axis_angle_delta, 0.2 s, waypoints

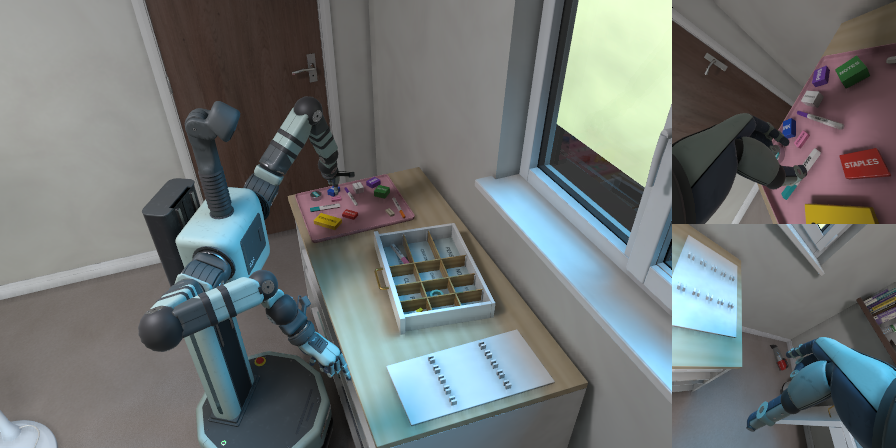R 440 -331 992, 1 0 -100, 97 -25 1, 61, tips 13 -11 103, 12 90 104, 5 37 62, -8 34 55. L 201 606 861, 1 3 -100, 24 -97 -3, 21, tips 13 -16 104, 13 -63 105, 6 -37 62, -8 -34 55. Base. Camera 742 -1071 2025, -25 76 -60, 96 25 -9

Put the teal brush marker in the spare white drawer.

right position: 0.0 0.0 0.0; gripper: 6.1; thumb: 0.0 0.0 0.0; index: 0.0 0.0 0.0; middle: 0.0 0.0 0.0; ring: 0.0 0.1 0.0
left position: -3.9 1.5 -1.1; rotation: -0.15 0.06 0.99 7.1; gripper: 2.1; thumb: 0.0 0.0 0.0; index: 0.0 0.0 0.0; middle: 0.0 0.0 0.0; ring: 0.0 0.0 0.0
base: 0.0 0.0 0.0
